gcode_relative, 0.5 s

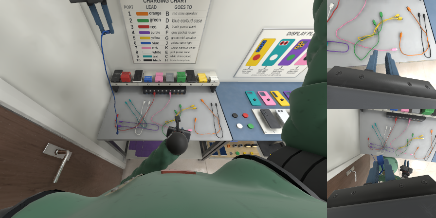R 560 93 1405, 14 2 -99, 17 -99 0, 15. L 401 -150 945, 61 -28 -74, -41 -91 1, 21. Base. Head -9 54. Camera 132 -14 1549, 57 -9 -82, -16 -99 0

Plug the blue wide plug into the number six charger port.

T1 G91 G1 X-26.6 Y77.3 Z2.1 A-0.2 B-1.0 C-16.9 S0.0
T2 G91 G1 X-0.2 Y1.1 Z0.3
